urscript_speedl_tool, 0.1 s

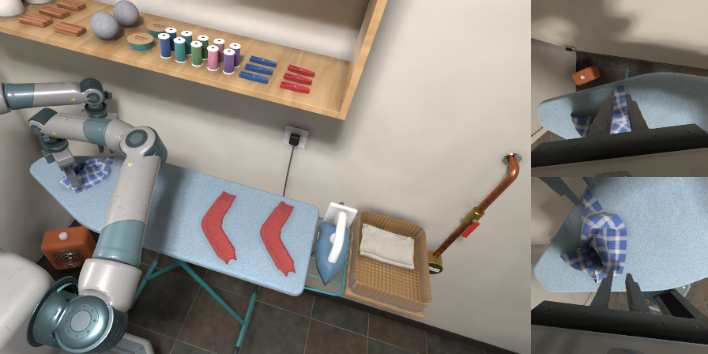R -582 905 776, -3 100 3, 65 4 -76, 29. L -523 904 948, -4 100 0, 100 4 1, 28. Base. Camera 1844, 8 72 69, 99 -11 0

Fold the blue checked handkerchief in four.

speedl(in_tool([0.004, 0.007, 0.082, 0.00, 0.00, 0.00]), a=5) # right
rq_move(198) # right
speedl(in_tool([0.005, 0.011, 0.085, 0.00, -0.01, 0.04]), a=5) # left
rq_move(199) # left
set_base([0.000, 0.000, 0.00])
